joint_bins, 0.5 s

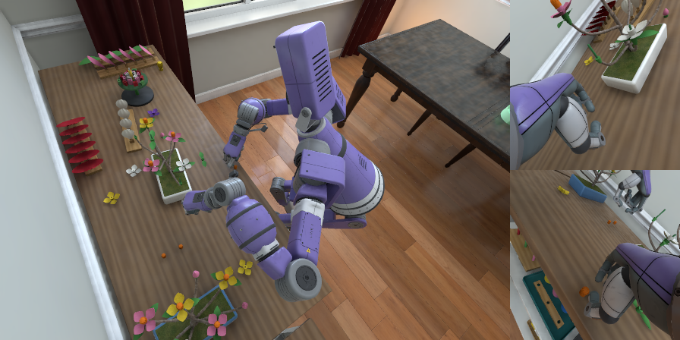R joints 84 24 -49 133 60 -87 10, 385 53 27, 3 8 -100, 26 96 9, 9, tips 17 30 106, 17 65 108, 6 43 74, -10 40 66. L joints 127 94 -74 136 74 -74 47, 442 323 101, 0 0 -100, -100 -5 0, 9, tips 17 -30 106, 18 -64 107, 7 -43 74, -10 -41 66. Torso joints 224. Base. Camera 262 672 923, 3 -56 -83, -97 -20 11

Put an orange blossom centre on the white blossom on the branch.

116 132 120 127 116 138 121 24 128 128 128 128 128 128 128 128 128 128 128 128 128 128 128 128 128 128 128 24 128 128 128 128 128 128 128 128 128 128 128 128 128 128 128 128
